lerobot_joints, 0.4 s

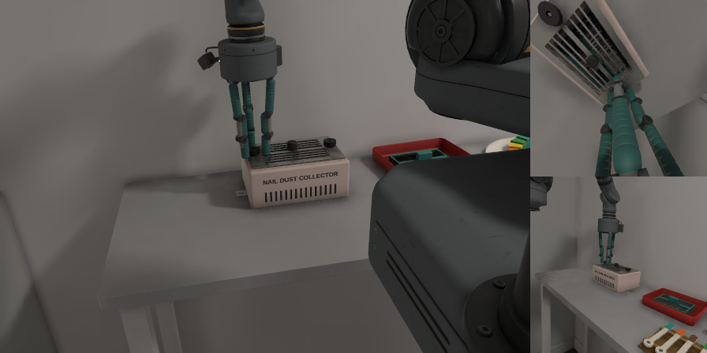R joints -25 0 46 88 -14 54 94, 587 244 98, 0 0 -100, -99 -12 0, 30. Torso joints 777. Camera -187 321 417, 89 -11 -44, -15 -99 -5
{"j1.pos": -24.7, "j2.pos": -0.2, "j3.pos": 45.9, "j4.pos": 88.0, "j5.pos": -14.5, "j6.pos": 53.6, "j7.pos": 94.4, "grip.pos": 24, "t1.pos": 777.4}

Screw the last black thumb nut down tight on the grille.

{"j1.pos": -22.6, "j2.pos": -3.3, "j3.pos": 45.9, "j4.pos": 88.1, "j5.pos": -14.3, "j6.pos": 53.3, "j7.pos": 78.0, "grip.pos": 24, "t1.pos": 777.3}
